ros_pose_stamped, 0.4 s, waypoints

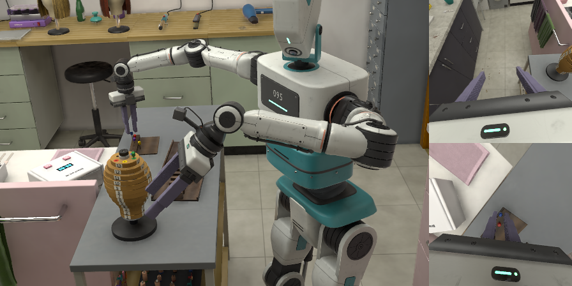R 389 -713 51, 0 0 -100, -100 -5 0, 20. L 632 252 326, 66 -25 -71, -36 -93 -1, 91. Base. Camera 946 1288 994, -37 -81 -45, -90 44 -6
right_pose: {position: {x: 0.3892, y: -0.7132, z: 0.0512}, orientation: {x: 0.725, y: -0.689, z: 0.000, w: 0.001}}
right_gripper: {position: 0.0199}
left_pose: {position: {x: 0.6318, y: 0.2518, z: 0.3255}, orientation: {x: 0.910, y: -0.168, z: 0.374, w: 0.066}}
left_gripper: {position: 0.0907}
base: {forward: 0.0000, left: 0.0000, turn_left: 0.000}

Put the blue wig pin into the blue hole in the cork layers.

right_pose: {position: {x: 0.3901, y: -0.7132, z: 0.0460}, orientation: {x: 0.730, y: -0.684, z: 0.001, w: 0.000}}
left_pose: {position: {x: 0.6318, y: 0.2518, z: 0.3253}, orientation: {x: 0.910, y: -0.168, z: 0.373, w: 0.065}}
base: {forward: -0.0001, left: 0.0000, turn_left: 0.000}
